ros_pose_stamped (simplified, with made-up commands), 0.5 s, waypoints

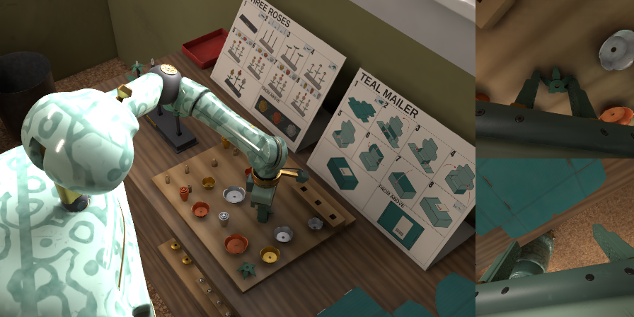R 521 -356 226, 0 0 -100, 0 -100 0, 110. L 474 241 24, 0 0 -100, -54 -84 0, 43. Base. Camera 162 -558 1127, 20 65 -73, 95 -30 -1
right_pose: {position: {x: 0.5209, y: -0.3555, z: 0.2256}, orientation: {x: -1.000, y: 0.000, z: 0.000, w: 0.000}}
right_gripper: {position: 0.1100}
left_pose: {position: {x: 0.4745, y: 0.2413, z: 0.0241}, orientation: {x: -0.960, y: 0.280, z: -0.002, w: 0.001}}
left_gripper: {position: 0.0426}
base: {forward: 0.0000, left: 0.0000, turn_left: 0.000}

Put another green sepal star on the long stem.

right_pose: {position: {x: 0.5211, y: -0.3553, z: 0.2257}, orientation: {x: -1.000, y: 0.000, z: 0.000, w: 0.000}}
left_pose: {position: {x: 0.4683, y: 0.2596, z: 0.0762}, orientation: {x: -0.964, y: 0.267, z: -0.003, w: 0.002}}
left_gripper: {position: 0.0376}
base: {forward: 0.0000, left: 0.0001, turn_left: 0.000}
